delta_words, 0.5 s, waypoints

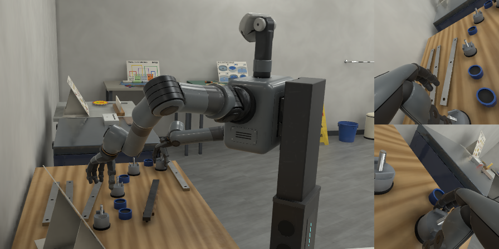R -116 675 2093, 0 100 0, -64 0 77, 64, tips 17 7 123, 27 87 125, 6 87 124, -16 89 121. L -284 547 1446, 0 100 0, 66 0 -75, 68, tips 17 -4 124, 27 -89 125, 6 -89 125, -16 -89 121. Base. Camera 712, 1 22 98, 100 -3 0

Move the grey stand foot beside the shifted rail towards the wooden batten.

R right 0 tipaway 0 close 16t500508500i499493500m500488500r501487500 L open 1t501501500i500500500m500500500r500500500 B500500500
